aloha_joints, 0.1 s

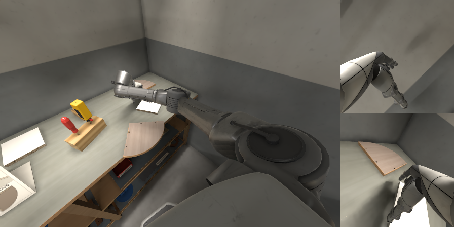R joints 65 24 -56 56 28 -87 94, 842 -215 62, 3 2 -100, 63 -78 1, 74, tips 9 -11 133, 16 112 134, 7 47 80, -11 44 71. L joints 41 42 16 123 15 -86 9, 643 498 471, 69 32 -65, -68 -2 -73, 104, tips 9 10 133, 25 -112 135, 7 -113 135, -11 -113 131. Torso joints 712. Base. Head -33 45. Camera 125 -42 593, 59 -38 -71, -54 -84 0
[0.708, 0.730, 0.275, 2.148, 0.263, -1.506, 0.161, 1.00, 0.009, 0.010, 0.133, 0.025, -0.112, 0.135, 0.007, -0.113, 0.135, -0.011, -0.113, 0.131, 1.132, 0.413, -0.986, 0.978, 0.487, -1.513, 1.633, 0.71, 0.009, -0.011, 0.133, 0.016, 0.112, 0.134, 0.007, 0.047, 0.080, -0.011, 0.044, 0.071, 0.712, 0.000, 0.000, 0.000, -0.572, 0.793]

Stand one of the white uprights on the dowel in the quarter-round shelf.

[0.708, 0.730, 0.275, 2.148, 0.263, -1.505, 0.161, 1.00, 0.009, 0.010, 0.133, 0.025, -0.112, 0.135, 0.007, -0.113, 0.135, -0.011, -0.113, 0.131, 1.130, 0.404, -0.990, 0.958, 0.484, -1.497, 1.634, 0.71, 0.009, -0.011, 0.133, 0.016, 0.113, 0.134, 0.006, 0.047, 0.080, -0.011, 0.044, 0.071, 0.712, 0.000, 0.000, 0.000, -0.571, 0.793]
